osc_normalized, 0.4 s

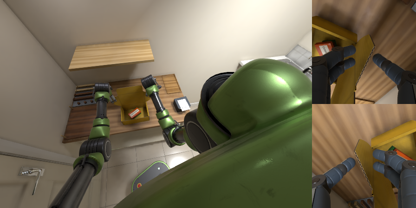R 588 -358 200, 14 1 -99, -67 74 -9, 29, tips 0 -23 146, 12 23 147, -12 22 147. L 716 -95 200, 7 -12 -99, 99 -6 8, 28, tips 0 23 146, 12 -22 147, -12 -22 147. Base. Head -37 56. Camera 91 -45 919, 44 -34 -83, -61 -79 0

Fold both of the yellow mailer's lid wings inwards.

[0.002, -0.001, -0.034, 0.000, 0.000, 0.000, 0.77, 0.000, 0.035, 0.000, 0.000, -0.034, 0.000, 0.000, -0.034, 0.000, 0.000, 0.000, -0.040, 0.000, 0.000, 0.000, 0.81, 0.000, -0.035, 0.000, 0.000, 0.042, 0.000, 0.000, 0.040, 0.000, 0.000, 0.000, 0.000, 0.000, 0.000]
